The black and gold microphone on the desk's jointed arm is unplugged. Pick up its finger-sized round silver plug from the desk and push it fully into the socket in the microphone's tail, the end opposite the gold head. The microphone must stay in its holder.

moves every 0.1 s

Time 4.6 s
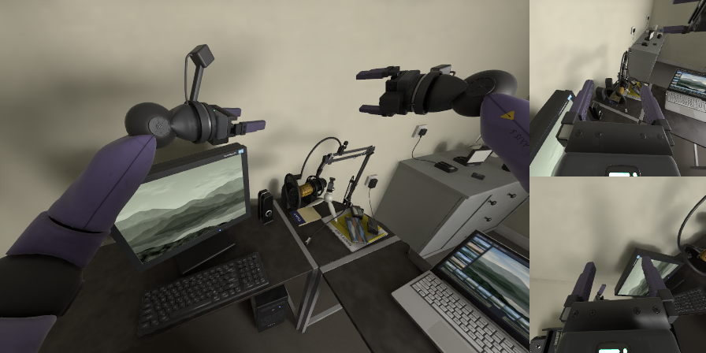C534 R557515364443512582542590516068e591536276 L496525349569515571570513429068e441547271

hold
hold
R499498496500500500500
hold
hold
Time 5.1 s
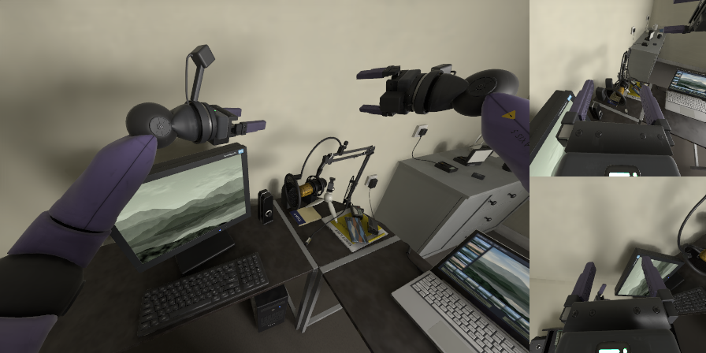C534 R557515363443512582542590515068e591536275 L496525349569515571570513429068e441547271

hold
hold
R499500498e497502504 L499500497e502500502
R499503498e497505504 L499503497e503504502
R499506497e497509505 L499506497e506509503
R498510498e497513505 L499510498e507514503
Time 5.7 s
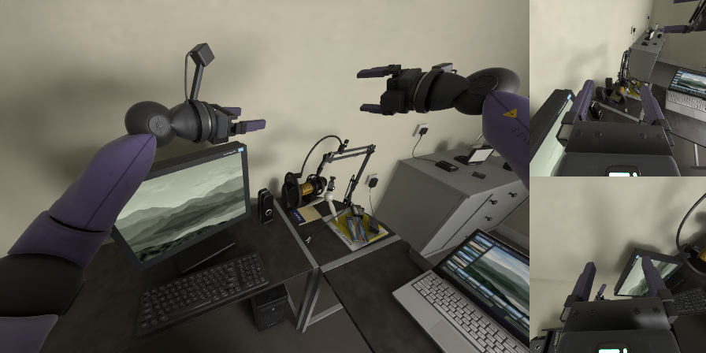C534 R557514363443512582542590515068e591536275 L496525349569515571570513429068e442547271

R499513498e497516505 L499513498e506517503
R499516498e497520505 L500517498e506520503
R499520497e498522504 L500520497e506523503
R499523497e499522502 L499523497e505525502
R499523498e499521502 L499522498e505524502
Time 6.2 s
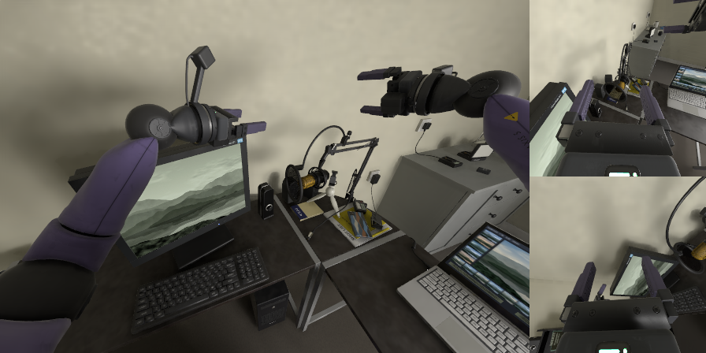C534 R558516363444512582542590515068e592536274 L496526348569515571570513429068e444550271

R499521498e498521504 L499521498e505523503
R499520498e498522504 L499521497e504523503
R499520498e498522504 L500520497e504522503
R499519497e498522504 L500519498e504520503
R499518497e498521505 L499517498e504519503
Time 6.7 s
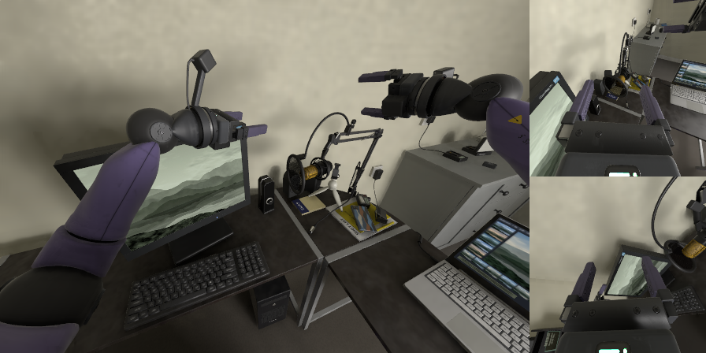C534 R558516362443512582542590515068e593537273 L497527347569515571570513429068e445553271

R499517498e497520505 L499517498e503519503
R499518498e498521505 L499519498e503520503
R499519498e498521504 L499519497e504521503
R499518498e498520504 L500518497e504520503
R499518497e498520504 L500518498e503519503
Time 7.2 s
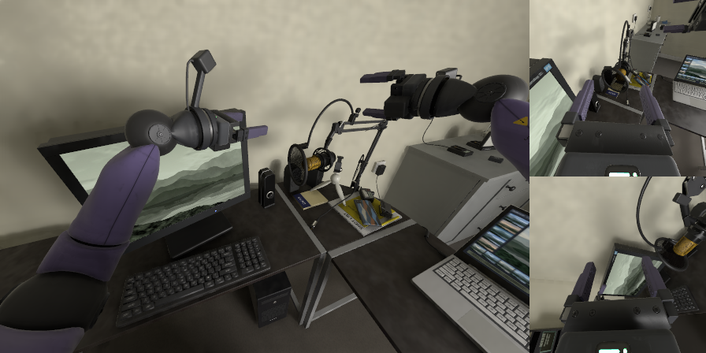C534 R558516360443512582542590515068e593536272 L497527345569515571570513429068e446554270

R499518497e498520504 L499518498e503519503
R499516498e498519505 L499516498e503518503
R499517498e498519505 L499516498e503518503
R499516498e498519505 L499516498e503518504
R499519498499500500500e498520504 L499519498e503520503
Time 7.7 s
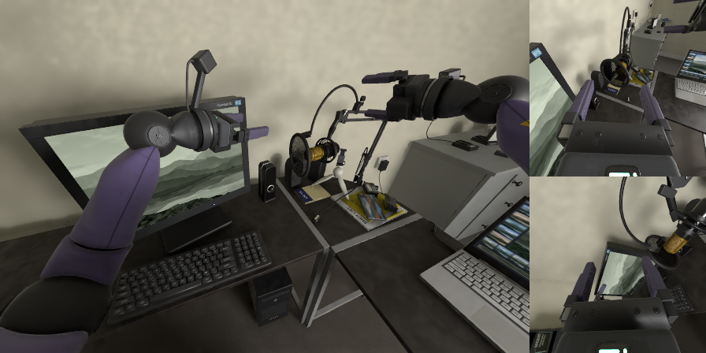C534 R559516359444512582542590515068e594536270 L497527344569515571570513429068e447555270

R499518498e498520504 L500518498e503519503
R499517498e499519503 L500517497e503518503
R499515497e499518503 L499515497e502517503
R499515497e498519504 L499514498e502516504
R500516498e498520504 L500516498e503518504
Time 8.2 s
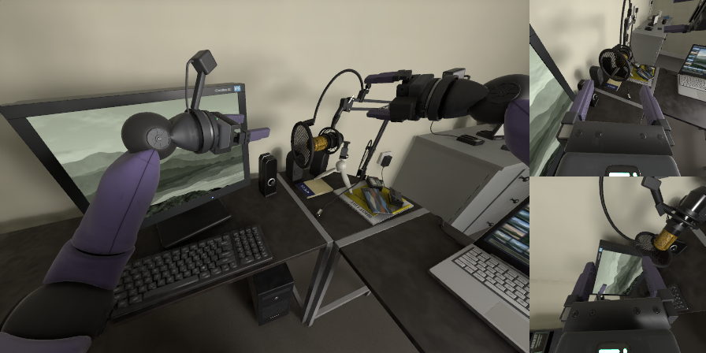C534 R559516357443513581542590514068e595537269 L498527343569515571570513429068e448557270

R500517498e499520504 L500517498e503519504
R499519498e499520503 L499519498e503520504
R499519498e499520503 L499518498e503520504
R499518497e499520503 L499518498e503520504
R499518497e499520502 L499519498e503521504
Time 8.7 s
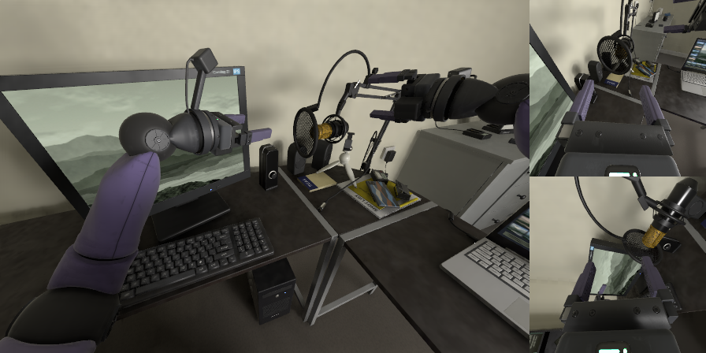C534 R560516355444513581542590514068e596534266 L499526340569515571570513429068e449557269

R499519498e499520503 L500519498e503521504
R500518498e499520503 L500518498e503520504
R500519498e499519502 L500518498e503520504
R499518497e499519503 L500517498e503520504
R499517497e499519503 L499517498e503520505
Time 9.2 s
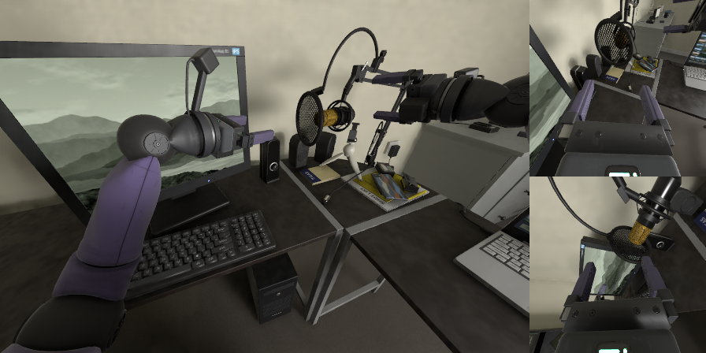C534 R561516353444513581542590514068e597533263 L500526338569515571570513429068e451559268

R499519497e499519502 L499519498e503522504
R500520498e500519501 L499519498e504523504
R500517497501500500500e499519502 L500517498e505521505
R500514497e499520504 L500514498e505519506
R500510497e498518505 L499511497e504515506
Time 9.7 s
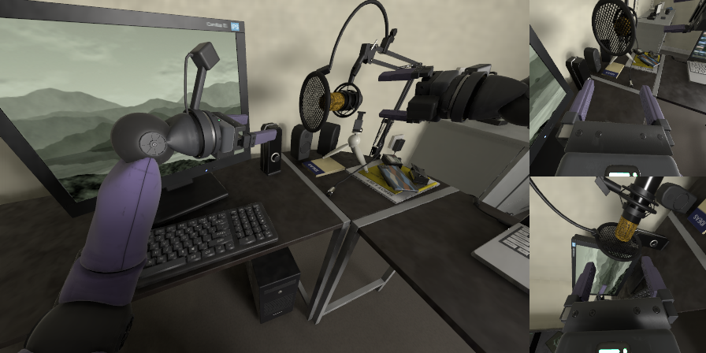C534 R562514350444513582542590515068e598530260 L501525335569515571570513429068e454560267

R499508497e499512504 L500507497e505510504
R499504497 L500503498e505505502
R500501497 Le504502501
L499500498
hold
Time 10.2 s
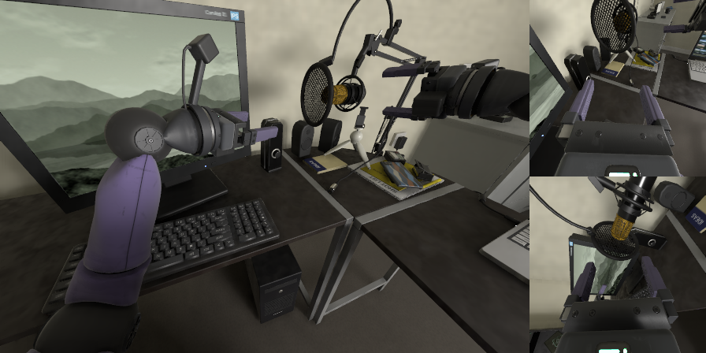C534 R562513349444513582542590515068e599529259 L501523334569515571570513429068e455560267

hold
R496503508498501507500 L504503505500500498500
R492507519495502515500 L509506512500499495500
R489512530491503523500 L514509520501497490500
R487513534490504529500 L517510523502496487500
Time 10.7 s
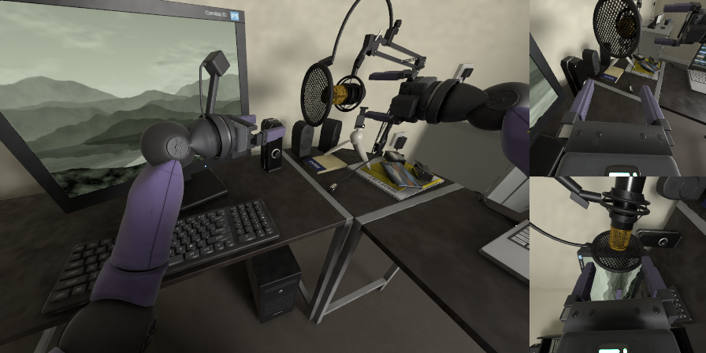C534 R559517359444506583516599504068e595538268 L506526341568507573572506431068e460561267

R486509528491503525500 L515507519501497490500
R489504518494502517500 L510503512501498494500
R494500507497501509500 L505500504501499497500
R498499500
hold
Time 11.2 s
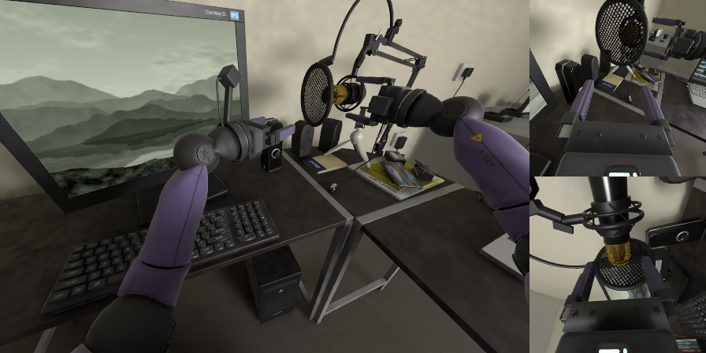C534 R555518367445500583494600496068e588543277 L510528346567500574574500433068e466561267

hold
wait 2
L499499497
R499499497 L499498496
hold
L499499498
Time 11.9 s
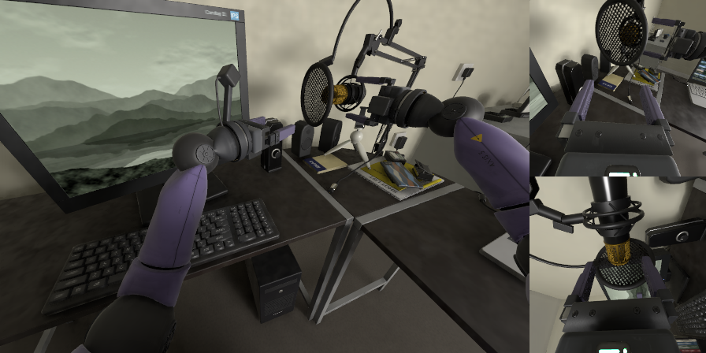C534 R555519367445500584494600496068e589543277 L510528346567500574574500433068e466561267

hold
hold
R490500507501500499500
R482501517502499498500
R480502520502499497500
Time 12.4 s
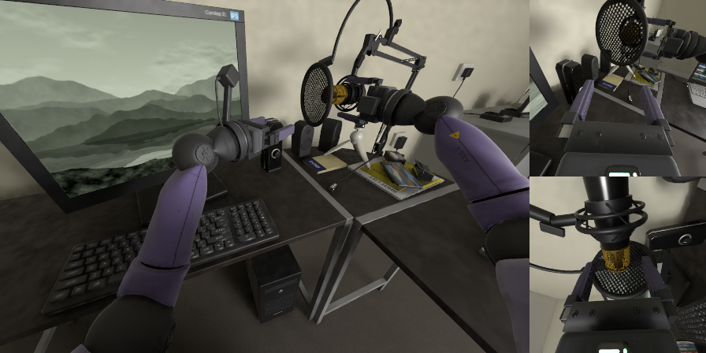C534 R551519372444500583496600497068e584544281 L510528346567500574574500433068e466561267

R481501517502500497500
R486500512502500498500
R491500507501500499490
R495501502502500498500
R498501498503500497460
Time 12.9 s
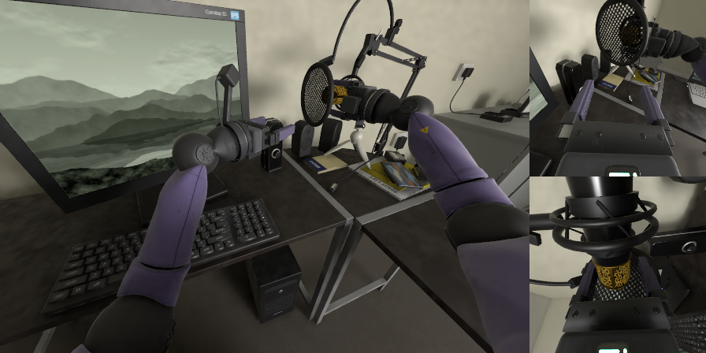C534 R545520378444500583500600500058e577544287 L510528346567500574574500433068e466561267

R500500497501501498460
R500500498500501499460
R499499498501500499490
R499499498501500499490
R499499498500500499490
hold
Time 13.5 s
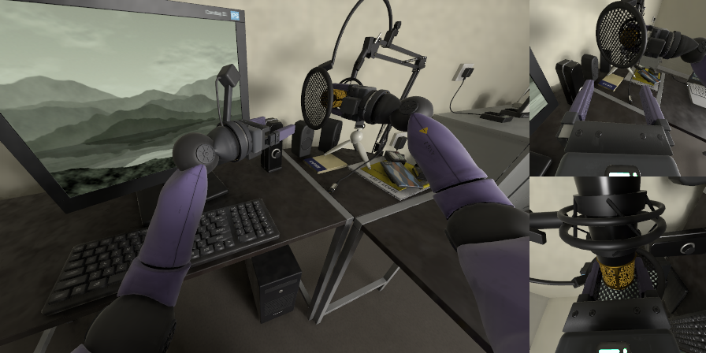C534 R545520378444500583502600501045e577544287 L510528346567500574574500433068e466561267

hold
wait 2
R493502493
R486506488
R476511482500500499500
R469514478e507510492
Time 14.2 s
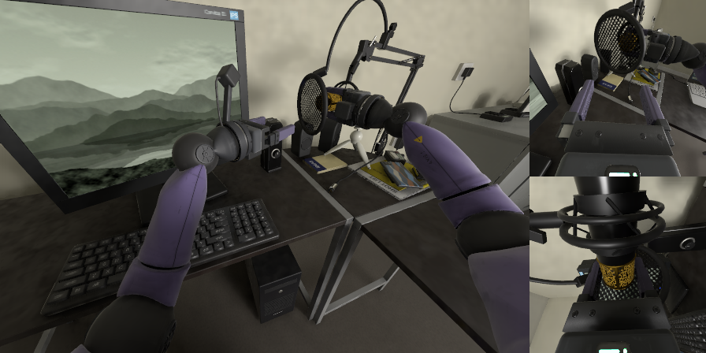C534 R540523374445499583501600502045e580546284 L510528346567500574574500433068e466561267

R465516476e504511494
R465515476 L500499498
R472512480
R481509486
R490505492
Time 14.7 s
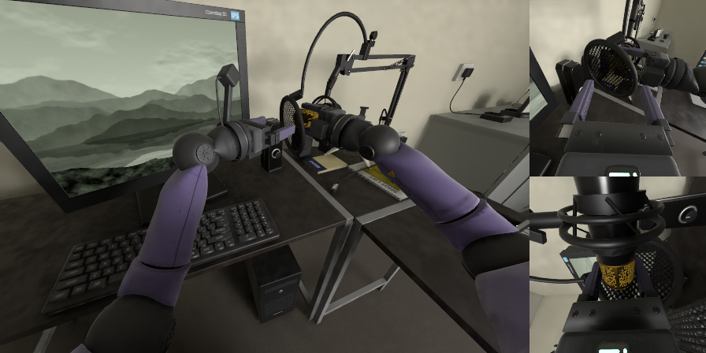C534 R526529364444500583502600502045e581552282 L510527346567500574574500433068e466561267

hold
L499499498
hold
hold
R499501498500500500523
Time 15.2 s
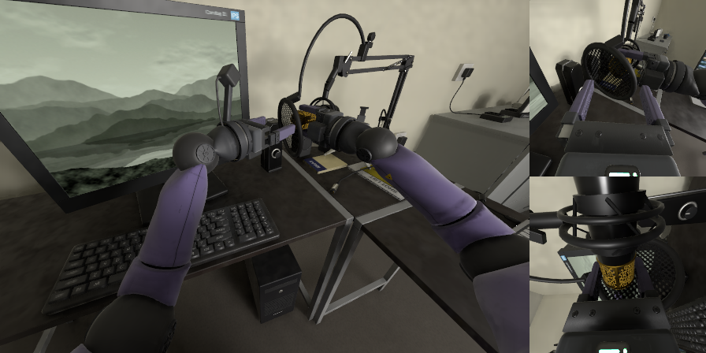C534 R525530364444500583502600502045e581552282 L510527346567500574574500433068e466561267

hold
hold
hold
R500498496 L499499497500499500460
R504499491 L496500496500499500460
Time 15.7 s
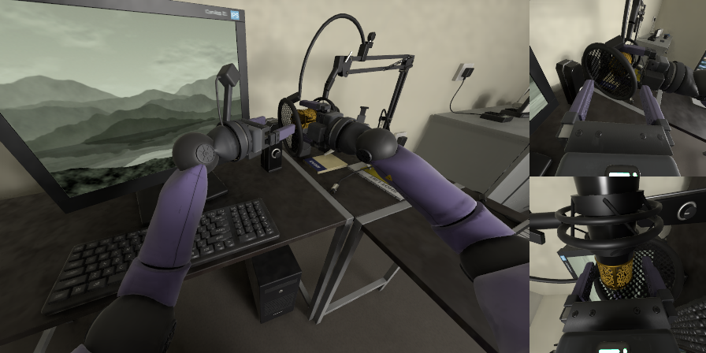C534 R525530363444500583502600502068e581552281 L510527346566500575575500434068e466561267

R509500483 L494500495500499500460
R516499474 L495499496500499500460
R521501469499501498500 L498499497500500500460
R524511473492505488500
R526522482485509477500
